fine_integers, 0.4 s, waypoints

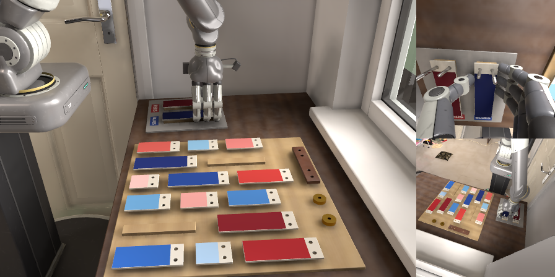R 488 181 34, -2 0 -100, 13 -99 0, 47, tips 0 -36 175, 30 34 177, 0 34 178, -30 34 178. Camera 549 -877 548, -5 86 -50, 100 4 -2
48773,18113,3427,31323,2032,-360,4658,0,-3601,17548,3034,3394,17740,0,3387,17784,-3034,3386,17796

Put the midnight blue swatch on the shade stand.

48779,18122,3415,31324,2031,-351,4536,0,-3600,17548,3034,3407,17753,0,3388,17784,-3034,3386,17796
